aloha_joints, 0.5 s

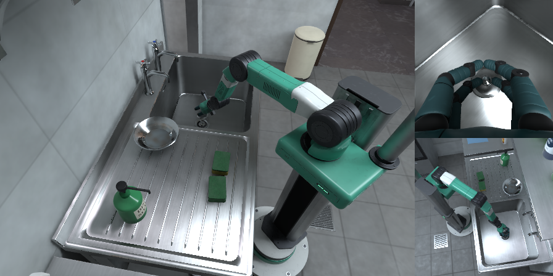R joints 88 86 75 0 -21 90, 78 -691 111, 2 -65 -76, -100 -2 0, 0, tips 18 -8 145, 18 7 145, -18 21 146, -18 -11 146. Torso joints 910. Camera 691 207 1139, -38 -52 -76, -81 58 1
[1.544, 1.498, 1.302, 0.005, -0.370, 1.569, 0.00, 0.018, -0.008, 0.145, 0.018, 0.007, 0.145, -0.018, 0.021, 0.146, -0.018, -0.011, 0.146, 0.910]

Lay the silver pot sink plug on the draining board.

[1.517, 1.212, 1.667, -0.007, -0.433, 1.572, 0.00, 0.018, -0.007, 0.144, 0.018, 0.007, 0.144, -0.018, 0.015, 0.144, -0.018, -0.006, 0.144, 0.910]
